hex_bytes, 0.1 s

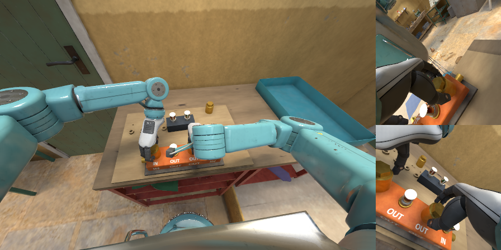R 20 423 246, -3 100 0, -3 0 100, 46, tips 14 16 124, 24 77 125, 7 77 125. L -129 424 225, 1 100 0, 17 0 98, 47, tips 17 -15 125, 24 -77 126, 7 -78 126. Base. Head -8 51. Camera 536, 0 78 63, 100 0 0

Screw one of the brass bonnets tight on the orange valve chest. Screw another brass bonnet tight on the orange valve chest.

8047F57FD7FF80D7927DC8118088008008008008008008008008008008027F87927B9800800800800800800800800800800800800800800
